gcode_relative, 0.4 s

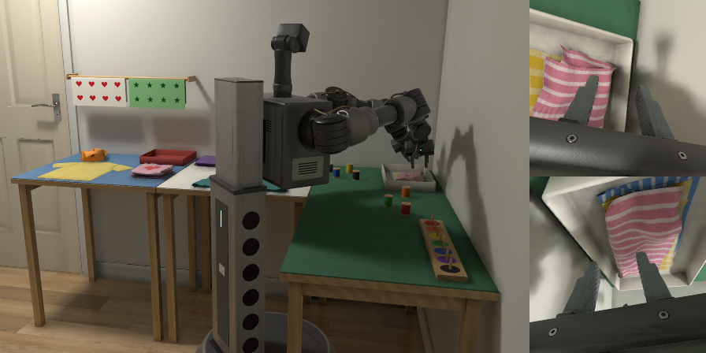R 744 44 863, 42 33 -84, -76 64 -13, 43. L 851 188 862, 64 0 -76, 60 -61 51, 44. Base. Camera -781 -1461 1332, 45 86 -25, 89 -46 1

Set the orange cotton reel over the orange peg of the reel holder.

T1 G91 G1 X-11.5 Y9.1 Z14.1 A-0.3 B1.4 C0.5 S46.8
T2 G91 G1 X-11.3 Y8.5 Z14.2 A0.7 B2.2 C0.1 S44.3
